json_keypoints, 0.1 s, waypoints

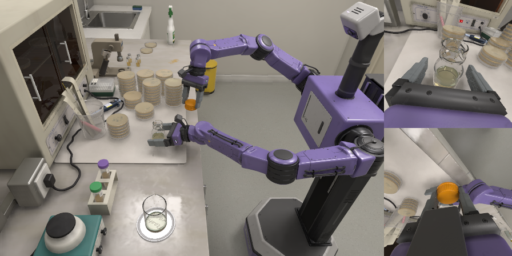R 631 -74 1062, 14 21 -97, -84 54 0, 51. L 779 -9 943, 93 -25 -26, -26 -97 0, 94. Camera 677 847 1655, -5 -78 -62, -100 3 3
{"right": {"points": [613.9, -99.6, 1177.7, 660.7, -93.0, 1061.7, 600.4, -54.7, 1061.6]}, "left": {"points": [667.5, 21.2, 974.2, 764.3, -64.0, 942.7, 794.1, 45.7, 942.7]}}

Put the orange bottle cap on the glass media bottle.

{"right": {"points": [614.3, -99.9, 1177.7, 656.6, -90.7, 1061.6, 604.6, -57.4, 1061.8]}, "left": {"points": [670.5, 19.3, 974.8, 768.6, -64.5, 943.3, 796.9, 45.6, 943.7]}}
